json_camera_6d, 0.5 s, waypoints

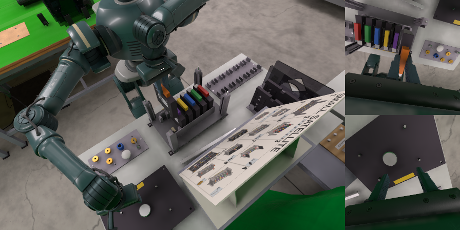R -143 290 610, 11 53 84, -93 34 -9, 62. L -31 -87 618, 12 52 85, -81 54 -22, 14. Base. Camera 763, -11 -53 -84
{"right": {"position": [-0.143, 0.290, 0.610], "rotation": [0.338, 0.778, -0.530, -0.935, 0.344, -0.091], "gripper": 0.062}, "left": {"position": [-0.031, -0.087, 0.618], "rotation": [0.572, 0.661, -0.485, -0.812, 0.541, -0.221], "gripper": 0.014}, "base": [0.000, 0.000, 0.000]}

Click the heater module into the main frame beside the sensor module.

{"right": {"position": [-0.143, 0.290, 0.610], "rotation": [0.338, 0.778, -0.530, -0.935, 0.344, -0.091], "gripper": 0.062}, "left": {"position": [-0.026, -0.039, 0.686], "rotation": [0.573, 0.659, -0.488, -0.812, 0.539, -0.226], "gripper": 0.000}, "base": [0.000, 0.000, 0.000]}
